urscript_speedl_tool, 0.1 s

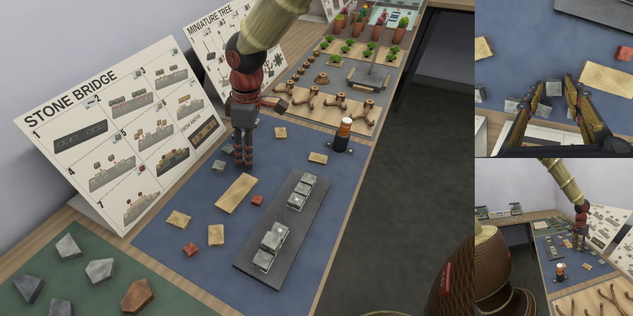R 5 520 545, -1 100 0, -25 0 -97, 43. Base. Camera 545, -3 70 72, 100 4 0

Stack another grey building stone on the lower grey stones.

speedl(in_tool([0.000, 0.000, 0.000, 0.00, 0.00, 0.00]), a=5)
rq_move(210)
set_base([0.000, 0.000, 0.00])
